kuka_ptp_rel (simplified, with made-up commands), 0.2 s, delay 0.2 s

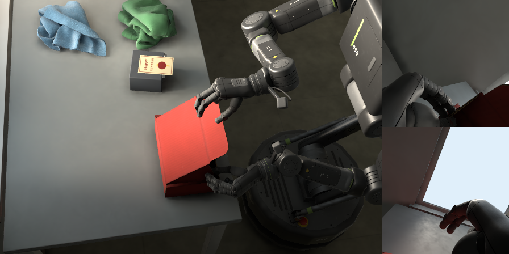R joints 64 0 -65 101 -6 -94 81, 540 104 1019, 54 22 -82, 84 -20 50, 46, tips 15 17 125, 24 77 125, 7 78 125, -10 40 66, -21 39 59. L joints 1 12 -12 111 -36 -35 130, 541 210 869, 87 -47 -17, -47 -88 1, 1, tips 16 -38 125, 23 -54 125, 6 -55 125, -10 -43 56, -22 -41 51. Torso joints 268. Base. Camera 776 754 2057, -15 -51 -85, -98 17 7

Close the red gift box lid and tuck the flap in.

R: PTP_REL {A1 0.12, A2 -0.33, A3 -0.15, A4 -0.71, A5 0.16, A6 0.37, A7 -0.38}
R: GRIP(45.9)
L: GRIP(0.0)
L: SET_thumb({thumb_x -1.0, thumb_y -0.6, thumb_z 0.1})
